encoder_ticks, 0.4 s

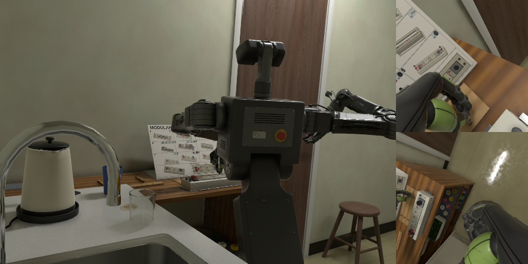R joints 91 121 -70 131 -47 82 -84, 238 -318 331, 8 94 -33, 34 -34 -88, 96, tips 15 -12 123, 21 106 124, 4 106 125, -13 107 122, -28 104 102. L joints 77 7 -98 73 46 -68 80, 572 -28 49, -5 0 -100, -100 -4 5, 1, tips 15 -39 124, 24 -51 125, 7 -57 125, -10 -43 56, -22 -42 51. Torso joints 454. Base. Camera -1369 577 534, 96 -23 -14, -23 -97 6
3087,3422,1256,3535,1508,2986,1091,96,15,-12,123,21,106,124,4,106,125,-13,107,122,-28,104,102,2927,2129,930,2873,2573,1273,2961,1,15,-39,124,24,-51,125,7,-57,125,-10,-43,56,-22,-42,51,454,0,0,2048

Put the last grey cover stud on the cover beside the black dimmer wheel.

3087,3422,1255,3536,1507,2984,1091,96,15,-12,123,21,106,124,4,106,125,-13,107,122,-28,104,102,2923,2086,936,2809,2586,1315,2904,0,14,-47,121,23,-50,124,6,-50,121,-10,-44,56,-21,-41,51,455,0,0,2048
